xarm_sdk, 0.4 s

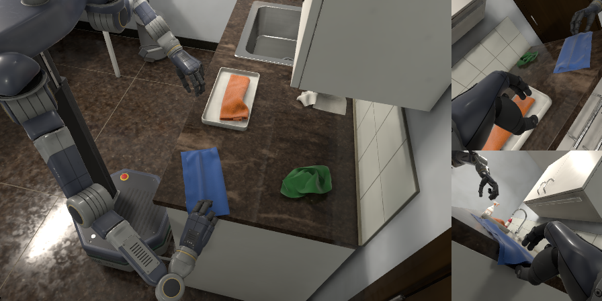R 528 -244 915, 13 81 -57, 9 57 82, 39, tips 15 20 124, 24 74 125, 6 73 125, -10 40 66, -22 39 60. L 376 158 1014, 30 -17 -94, -82 46 -35, 39, tips 15 -20 124, 24 -74 125, 6 -74 125, -10 -40 66, -22 -39 59. Base. Camera 658 -655 1761, -11 61 -79, 97 23 3
right.set_servo_cartesian([527.7, -243.9, 915.3, 125.0, 0.0, 170.6])
right.set_gripper_position(341)
right.move_thumb(15.3, 20.1, 124.2)
right.move_index(23.7, 74.1, 125.0)
right.move_middle(6.4, 73.3, 125.3)
right.move_ring(-9.9, 40.1, 65.9)
right.move_little(-21.7, 39.4, 59.6)
left.set_servo_cartesian([376.4, 158.2, 1014.1, -159.7, -0.1, -119.2])
left.set_gripper_position(346)
left.move_thumb(14.7, -20.0, 124.0)
left.move_index(23.6, -74.1, 125.0)
left.move_middle(6.2, -74.0, 125.3)
left.move_ring(-9.8, -40.0, 66.2)
left.move_little(-21.8, -38.6, 59.2)
base.move(0.0, 0.0, 0.0)

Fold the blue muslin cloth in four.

right.set_servo_cartesian([529.0, -235.1, 916.4, 125.0, 0.0, 170.5])
right.set_gripper_position(292)
right.move_thumb(15.3, 23.6, 123.9)
right.move_index(23.7, 71.7, 125.0)
right.move_middle(6.4, 70.4, 125.0)
right.move_ring(-9.9, 40.1, 65.8)
right.move_little(-21.5, 39.4, 59.8)
left.set_servo_cartesian([376.5, 158.2, 1014.1, -159.7, -0.1, -119.2])
left.set_gripper_position(349)
left.move_thumb(14.8, -20.2, 124.0)
left.move_index(23.5, -73.5, 125.0)
left.move_middle(6.2, -74.1, 125.2)
left.move_ring(-9.5, -40.6, 65.8)
left.move_little(-21.5, -38.5, 59.2)
base.move(-0.1, 0.0, 0.0)
